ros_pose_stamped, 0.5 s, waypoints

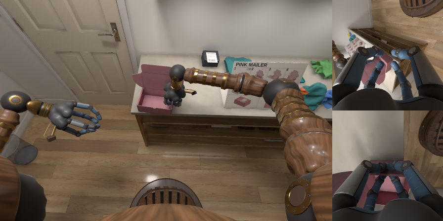R 667 -42 879, 11 4 -99, -56 83 -3, 10, tips 0 -15 177, 13 -3 176, -2 15 177, -15 3 177. L 433 336 1034, 3 -74 -67, -72 45 -53, 39, tips 0 29 179, 29 0 179, 0 -29 179, -29 0 179. Base. Head 0 58. Camera 105 2 1678, 53 0 -85, 0 -100 0
right_pose: {position: {x: 0.6669, y: -0.0419, z: 0.8787}, orientation: {x: -0.295, y: 0.954, z: 0.004, w: 0.060}}
right_gripper: {position: 0.0099}
right_thumb: {thumb_x: 0.0000, thumb_y: -0.0147, thumb_z: 0.1771}
right_index: {index_x: 0.0126, index_y: -0.0028, index_z: 0.1758}
right_middle: {middle_x: -0.0023, middle_y: 0.0149, middle_z: 0.1765}
right_ring: {ring_x: -0.0146, ring_y: 0.0030, ring_z: 0.1772}
left_pose: {position: {x: 0.4326, y: 0.3363, z: 1.0344}, orientation: {x: 0.365, y: -0.837, z: 0.380, w: 0.149}}
left_gripper: {position: 0.0387}
left_thumb: {thumb_x: 0.0000, thumb_y: 0.0290, thumb_z: 0.1787}
left_index: {index_x: 0.0287, index_y: -0.0002, index_z: 0.1790}
left_middle: {middle_x: -0.0004, middle_y: -0.0293, middle_z: 0.1789}
left_ring: {ring_x: -0.0290, ring_y: -0.0002, ring_z: 0.1790}
base: {forward: 0.0000, left: 0.0000, turn_left: 0.000}
head: {pan: -0.001, tilt: 1.011}

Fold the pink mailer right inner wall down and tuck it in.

right_pose: {position: {x: 0.6846, y: -0.0135, z: 0.8791}, orientation: {x: -0.247, y: 0.967, z: 0.003, w: 0.062}}
right_gripper: {position: 0.0000}
right_thumb: {thumb_x: -0.0010, thumb_y: 0.0014, thumb_z: 0.1670}
right_index: {index_x: -0.0073, index_y: 0.0103, index_z: 0.1629}
right_middle: {middle_x: 0.0047, middle_y: -0.0081, middle_z: 0.1615}
right_ring: {ring_x: 0.0114, ring_y: -0.0112, ring_z: 0.1592}
left_pose: {position: {x: 0.4325, y: 0.3362, z: 1.0344}, orientation: {x: 0.364, y: -0.837, z: 0.380, w: 0.149}}
left_thumb: {thumb_x: 0.0000, thumb_y: 0.0293, thumb_z: 0.1787}
left_index: {index_x: 0.0292, index_y: 0.0000, index_z: 0.1791}
left_middle: {middle_x: -0.0004, middle_y: -0.0298, middle_z: 0.1789}
left_ring: {ring_x: -0.0289, ring_y: -0.0003, ring_z: 0.1790}
base: {forward: 0.0000, left: -0.0001, turn_left: 0.000}
